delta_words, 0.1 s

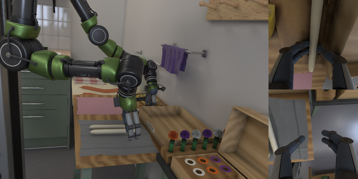R 22 350 672, 19 98 -3, 31 -9 -95, 45, tips 0 -31 146, 12 31 146, -12 31 146. L 138 431 1127, 5 99 -13, 27 -14 -95, 17, tips 0 17 144, 12 -17 145, -12 -17 145. Camera 455, 3 28 96, 99 -10 0

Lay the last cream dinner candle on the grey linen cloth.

R right 0 open 1t500500500i500500500m500500500 L left 3 up 7 away 3 close 15t500495499i500505499m500504499
